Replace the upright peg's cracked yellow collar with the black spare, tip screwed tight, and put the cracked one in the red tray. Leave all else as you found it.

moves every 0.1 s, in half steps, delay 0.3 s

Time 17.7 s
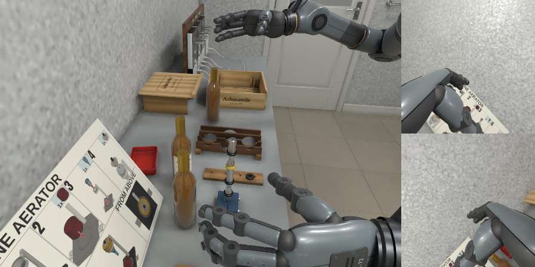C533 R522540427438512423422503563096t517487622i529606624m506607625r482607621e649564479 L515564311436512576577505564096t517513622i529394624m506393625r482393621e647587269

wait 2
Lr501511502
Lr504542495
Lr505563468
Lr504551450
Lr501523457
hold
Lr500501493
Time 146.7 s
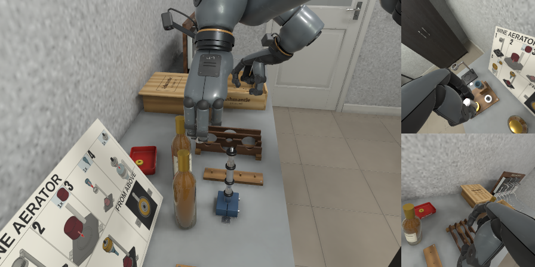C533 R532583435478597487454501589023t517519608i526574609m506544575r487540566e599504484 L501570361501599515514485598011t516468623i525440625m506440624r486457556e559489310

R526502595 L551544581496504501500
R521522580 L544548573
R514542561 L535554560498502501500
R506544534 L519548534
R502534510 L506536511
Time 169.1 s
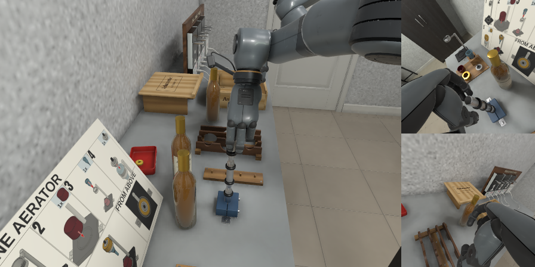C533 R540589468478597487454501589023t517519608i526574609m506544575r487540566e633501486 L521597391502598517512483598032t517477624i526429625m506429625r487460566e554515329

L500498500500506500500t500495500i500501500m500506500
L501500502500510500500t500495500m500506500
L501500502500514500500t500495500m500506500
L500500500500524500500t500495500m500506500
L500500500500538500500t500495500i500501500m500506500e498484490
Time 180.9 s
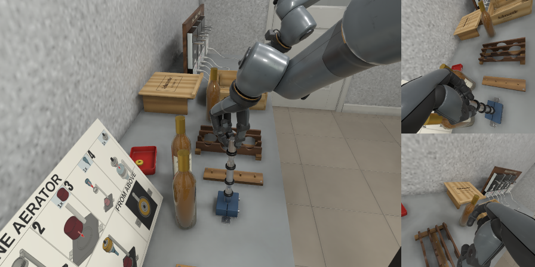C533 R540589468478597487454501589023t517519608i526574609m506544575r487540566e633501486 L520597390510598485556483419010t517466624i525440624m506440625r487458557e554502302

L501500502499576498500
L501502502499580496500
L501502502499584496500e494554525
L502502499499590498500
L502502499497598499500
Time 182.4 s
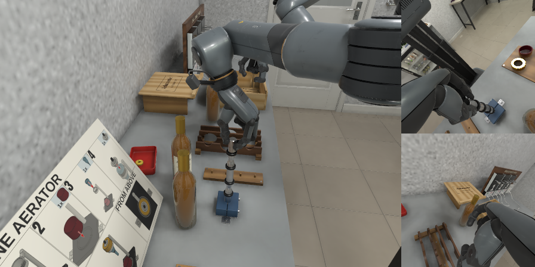C533 R540589468478597487454501589023t517519608i526574609m506544575r487540566e633501486 L519597390485598509413482546010t518466624i525439624m506440625r487458557e554527329

L500500500498552501500
L502500499498530501500
L502500499
hold
hold
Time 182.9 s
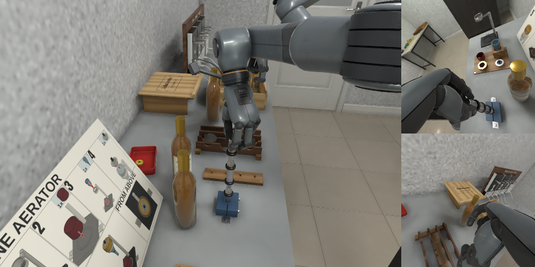C533 R540589468478597487454501589023t517519608i526574609m506544575r487540566e633501486 L519597390493598516463483591010t518466624i525439624m506440625r487458557e554524331

hold
L502500499500498500500t500480493i499510497m500509496r500499499
L502500499500494500500t500491498i500504499m500504499
L502500499502484499500t500501500i500499500m500499500r500501500
L502500499503470501500i500499500r500501501
L504500501501448502500t500501500i500498500m500498500e501502504
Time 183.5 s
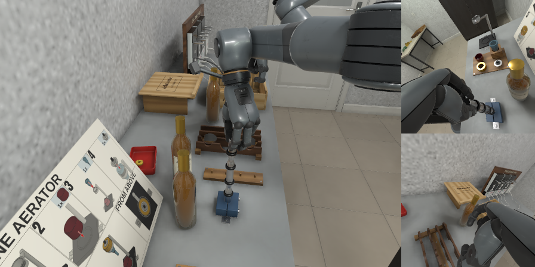C533 R540589468478597487454501589023t517519608i526574609m506544575r487540566e633501486 L519597390493599515464483592010t518466624i525439625m506440625r486457556e554524331

L503500501500426500500t500501500i500498500m500498500
L503500501500410500500t501504500i500496500m500495500
L503502501500400500500t500510499i501490500m500491500r500501504e496508478
L500500500500394500500i501492500r500502506
L499498498500394500500t499505500i500496500r500502506e487500454
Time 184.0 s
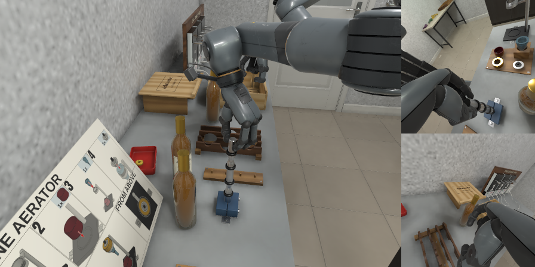C533 R540589468478597487454501589023t517519608i526574609m506544575r487540566e633501486 L520597390486598511425482564017t517469624i525436625m506437625r487458557e555525332

L502500499502396499500r500500505
L500500500503394501500r500500504e486488428
L501500502501394502500
L501500502500394500500r500500501
L498500501502394499500e499470432
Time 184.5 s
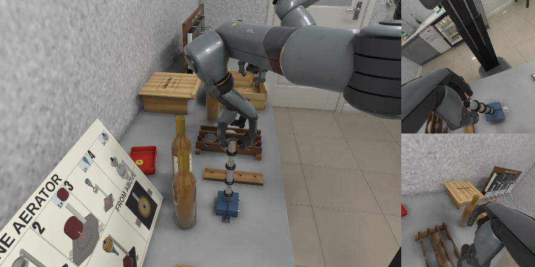C533 R540589468478597487454501589023t517519608i526574609m506544575r487540566e633501486 L520598390483598494406482471033t517478624i526429625m506428625r487460565e552527321

L498500501503396501500
L498500501501404502500e506444459
L500498500501410502500e510422486
L498498501503416501500
L498498501503424501500e514424516
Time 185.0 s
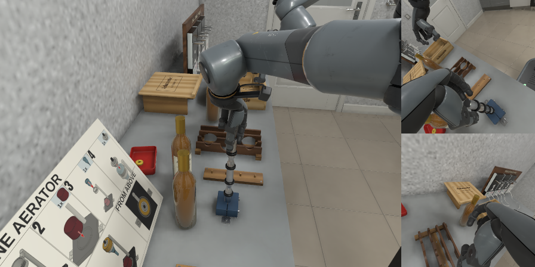C533 R540589468478597487454501589023t517519608i526574609m506544575r487540566e633500486 L520598390496598483473482405033t517478624i526429625m506428625r487460566e551519303

L500500500500428500500
L500500500500428500500e509468512
L500502500500424500500e498512488
L497500499503420501500
L497498497503410501500
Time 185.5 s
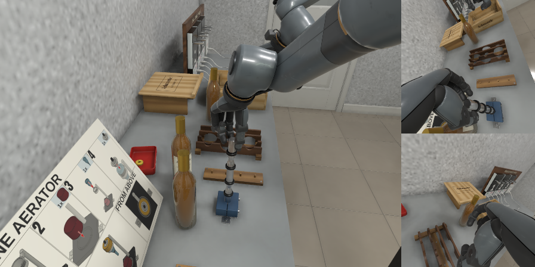C533 R540589468478597487454501589023t517519608i526574609m506544575r487540566e633501486 L520597390508598484545482413033t517478624i526429625m506428625r487460566e554499304

L497500499500400500500e495512527
L498500501500394500500e497506544
L499498503501394502500
L500500500501394502500e500510558
L501500497500394500500
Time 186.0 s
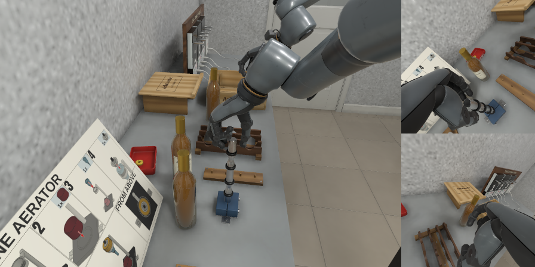C533 R540589468478597487454501589023t517519608i526574609m506544575r487540566e633501486 L520598390518598496595482476033t517478624i526429625m506428625r487460566e553503306

L501500496499394498500
L503500497499394498500e504524558
L504500499500400500500
L504500501500410500500
L504502499499430498500
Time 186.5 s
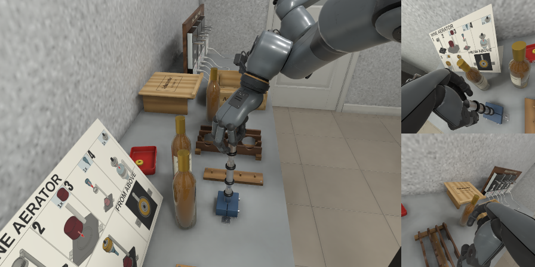C533 R540589468478597487454501589023t517519608i526574609m506544575r487540566e633501486 L519597390511598514564482575033t517478624i526429625m506428625r487460566e554508323

L502500499499452498500e506508523
L501500497500474500500
hold
hold
hold
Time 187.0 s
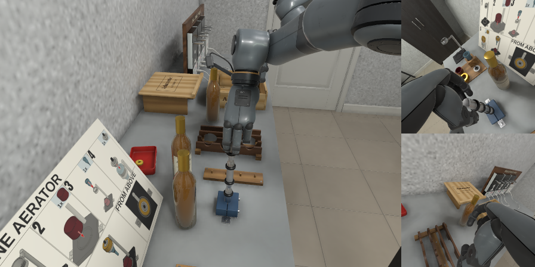C533 R540589468478597487454501589023t517519608i526574609m506544575r487540566e633501486 L520597391502598517513483598033t517478624i526429625m506428625r487460566e555512330

Lt500494500i500505500m500506500
L500500500500504500500
L500500500500506500500t500494500i499505500m500506500
Lt500495500i499505500m500506500
L500498500500504500500t500495500i499505500m500506500
L500498500500506500500t500495500i499506500m500506500
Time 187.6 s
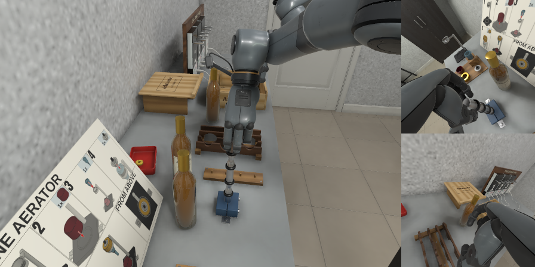C533 R540589468478597487454501589023t517519608i526574609m506544575r487540566e633501486 L520598390502598517514483598024t517473624i525433625m506434625r487460566e555512330

L500500500500508500500t500495500i499506500m500501500
L500500500500514500500t500498499i500502499m500503498
L499500503500526500500t501489497i500505498m500506497r500500499
L499500503500538500500t502482494i499508497m500510496r500500497
L498500501500560500500i499509497
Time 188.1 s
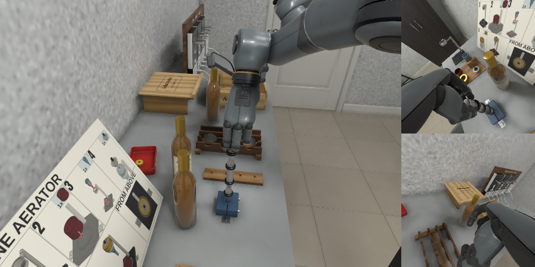C533 R540589468478597487454501589023t517519608i526574609m506544575r487540566e633501486 L520597390503599517520483597013t517468624i525438626m506438626r487460566e555512330

L498500501500578500500t501482494i499510497m500510496r500500497
L499500503500580500500t502481493r500500497e497476463
L499500503500578500500t502479492i499511496m500512495r500500497
L499500503500576500500t502476490i499511496m500513494r500500497
L499500503502576499500t501483494i499508497m500509496r500500497e499484456
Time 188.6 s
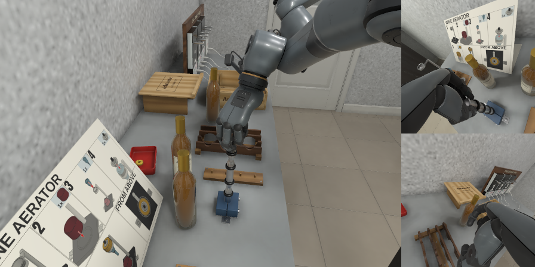C533 R540589468478597487454501589023t517519608i526574609m506544575r487540566e633501486 L520598390512599512572483568011t517467624i525439625m506439625r487460562e553507322

L499500503501576497500t502484494
L499500503499576498500r500499498
L499500503500574500500t502483494e501492461
L501500502500572500500t502481493r500499499
L501500502500570500500r500499499
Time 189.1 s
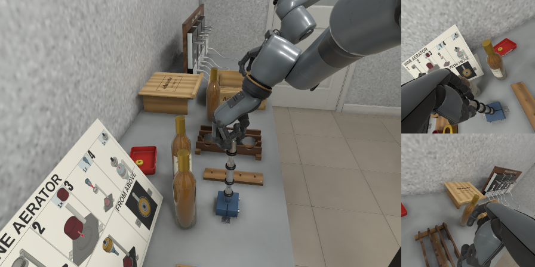C533 R540589468478597487454501589023t517519608i526574609m506544575r487540566e633501486 L520598390517598502598483509011t517467623i525440624m506440625r487460558e553504313

L501500502501568497500t502479492i499508497m500510495r500499499e504494475
L501500502501566497500t502483494i499507498m500508497r500499499
L501500502500564500500t502480493i499508497m500509496
L501500502500564500500t502478492i499509497m500510496r500499500
L501500502499564498500t503475491i499510497m500512495
